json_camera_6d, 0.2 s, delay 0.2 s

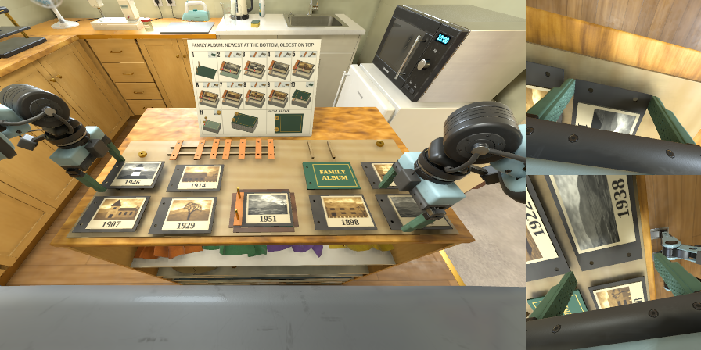R 318 70 419, 1 63 77, 2 77 -63, 106. L -442 -8 508, 0 61 79, -1 -79 61, 100. Base. Head 0 52. Camera 436, 0 -62 -79
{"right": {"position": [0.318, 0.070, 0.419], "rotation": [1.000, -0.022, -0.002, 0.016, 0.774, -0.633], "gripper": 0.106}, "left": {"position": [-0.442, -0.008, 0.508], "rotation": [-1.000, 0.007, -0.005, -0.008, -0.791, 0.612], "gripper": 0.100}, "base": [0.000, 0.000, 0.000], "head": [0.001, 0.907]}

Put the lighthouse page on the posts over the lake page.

{"right": {"position": [0.318, 0.070, 0.419], "rotation": [1.000, -0.021, -0.001, 0.016, 0.775, -0.632], "gripper": 0.106}, "left": {"position": [-0.381, -0.012, 0.473], "rotation": [-1.000, 0.006, -0.005, -0.008, -0.790, 0.612], "gripper": 0.094}, "base": [0.000, 0.000, 0.000], "head": [-0.001, 0.905]}
